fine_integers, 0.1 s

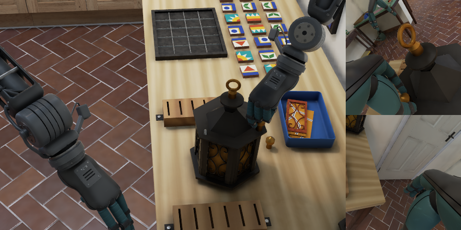R 265 -260 1005, 1 0 -100, 99 17 1, 96, tips 15 -12 123, 21 106 124, 4 106 125, -13 107 122. L 278 166 995, 1 0 -100, -5 100 0, 10, tips 21 -30 125, 16 -64 125, 7 -45 63, -10 -43 56. Base. Camera 733 -498 1752, -55 47 -69, 65 76 0
26462,-25980,100515,20182,24019,124,9600,1495,-1203,12306,2111,10565,12424,395,10634,12532,-1255,10670,12162,27777,16612,99512,-862,31324,5,1027,2122,-2958,12456,1609,-6450,12453,687,-4519,6257,-1007,-4281,5615,0,0,0

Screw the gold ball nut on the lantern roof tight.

26501,-25970,100533,20180,24018,128,9600,1492,-1201,12307,2112,10562,12425,393,10631,12533,-1256,10666,12164,27970,16638,99497,-4653,31002,9,2335,1559,-1930,12401,1515,-7496,12501,687,-4370,6857,-1007,-4131,6065,12,9,1
